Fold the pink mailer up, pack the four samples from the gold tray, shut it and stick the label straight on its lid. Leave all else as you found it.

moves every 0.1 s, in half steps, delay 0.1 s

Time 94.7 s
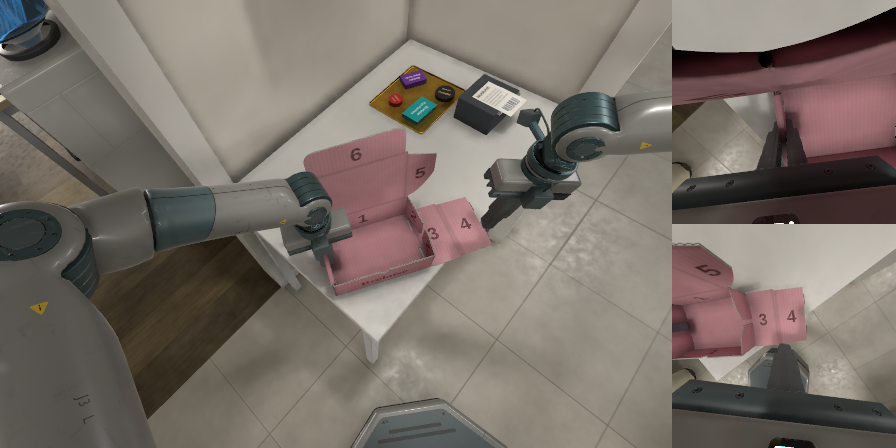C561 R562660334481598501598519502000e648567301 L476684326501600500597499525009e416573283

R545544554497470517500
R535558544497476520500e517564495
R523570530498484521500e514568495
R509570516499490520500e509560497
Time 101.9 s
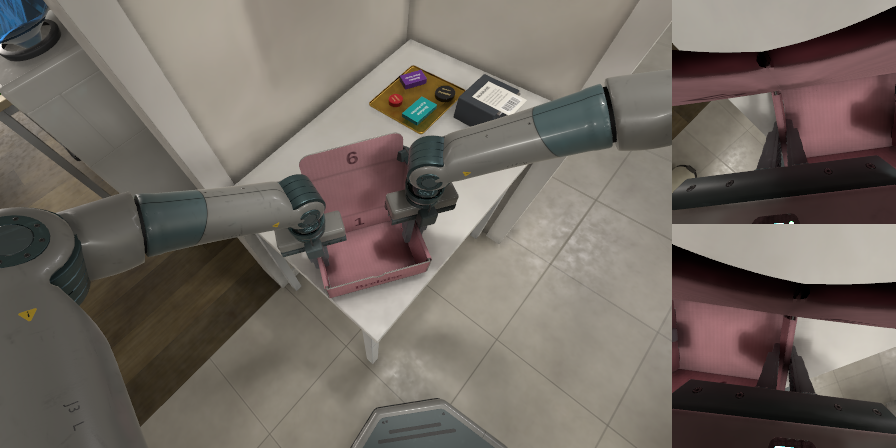C561 R526682338498600500597502523015e598572316 L474684325500600501597499523009e415573282

R504522499500502497510
R503522497500502497508
R500518497500500497522
R493492498503500492500
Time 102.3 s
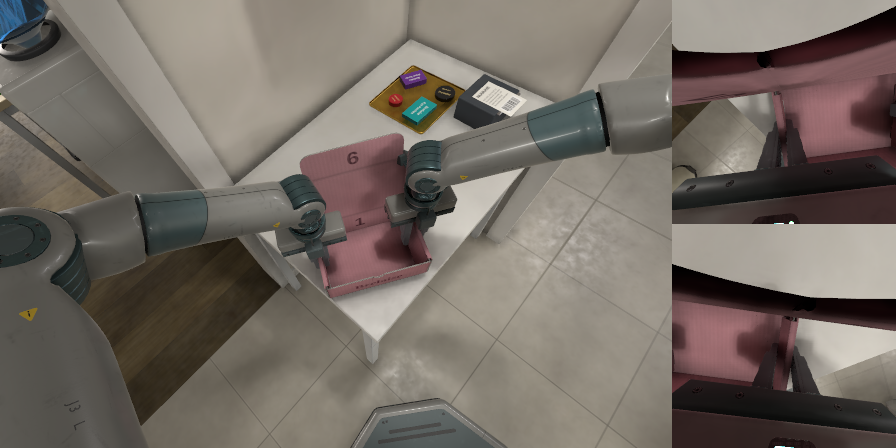C561 R527685338499600499597501522023e597574316 L474684325500600501597499523009e415573282

R487478495505500487519
R483472494505500485500
R486472494505500485500
R490480495
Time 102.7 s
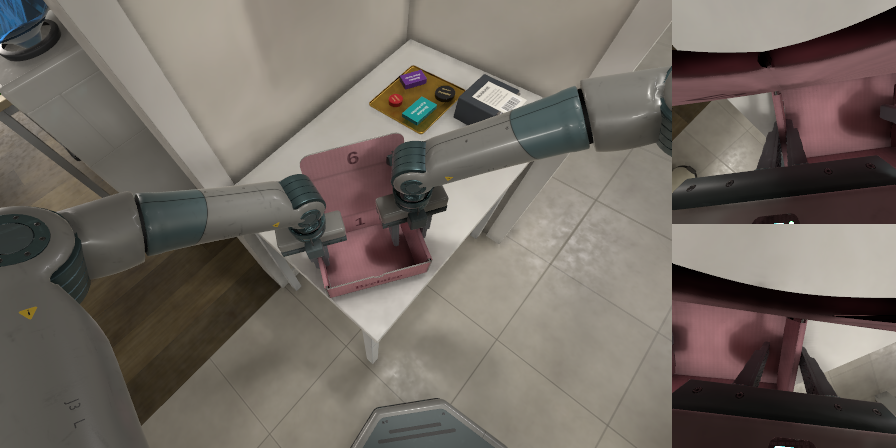C561 R524682338507600502597493522053e591571316 L474684325501600501597499522009e414573282

hold
hold
hold
R507506499499500501500
R513512499498500504485
